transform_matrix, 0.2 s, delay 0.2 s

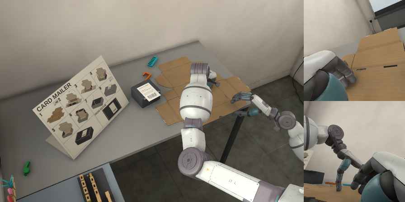R 730 -28 20, 56 65 -51, 64 5 76, 43, tips 21 26 153, 30 89 155, 6 89 154. L 897 49 23, 1 0 -100, -56 83 -1, 77, tips 21 -9 153, 30 -106 155, 6 -106 154. Base. Camera 91 745 1081, 61 -27 -75, -41 -91 0
right matrix: -0.526 0.642 0.558 0.730 0.756 0.052 0.653 -0.028 0.390 0.765 -0.513 0.020; gripper: 0.043; thumb: 0.021 0.026 0.153; index: 0.030 0.089 0.155; middle: 0.006 0.089 0.154
left matrix: -0.827 -0.562 0.010 0.897 -0.562 0.827 0.001 0.049 -0.009 -0.005 -1.000 0.023; gripper: 0.077; thumb: 0.021 -0.009 0.153; index: 0.030 -0.106 0.155; middle: 0.006 -0.106 0.154
base: 0.000 0.000 0.000

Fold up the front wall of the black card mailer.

right matrix: -0.481 0.642 0.597 0.751 0.801 0.044 0.597 -0.022 0.357 0.766 -0.535 0.064; gripper: 0.036; thumb: 0.021 0.027 0.153; index: 0.030 0.089 0.154; middle: 0.006 0.090 0.154
left matrix: -0.821 -0.570 0.009 0.897 -0.570 0.821 -0.008 0.049 -0.002 -0.012 -1.000 0.010; gripper: 0.074; thumb: 0.027 -0.013 0.154; middle: 0.006 -0.108 0.154
